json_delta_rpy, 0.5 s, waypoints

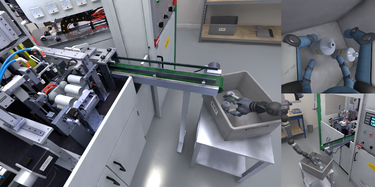R 298 -277 647, 64 -43 -63, -56 -83 0, 70, tips 0 -43 147, 57 0 146, 0 43 147, -64 0 146. Base. Camera 491 434 1504, 35 -57 -74, -92 -36 -15

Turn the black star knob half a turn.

{"arm": {"position": {"x": -13.4, "y": 22.1, "z": 75.6}, "rotation": {"roll": -0.1, "pitch": -0.1, "yaw": -0.1}, "thumb": {"thumb_x": 0.0, "thumb_y": -0.4, "thumb_z": -0.5}, "index": {"index_x": -0.3, "index_y": 0.0, "index_z": 0.0}, "middle": {"middle_x": 0.0, "middle_y": -0.4, "middle_z": -0.1}, "ring": {"ring_x": -0.3, "ring_y": 0.0, "ring_z": 0.0}}}
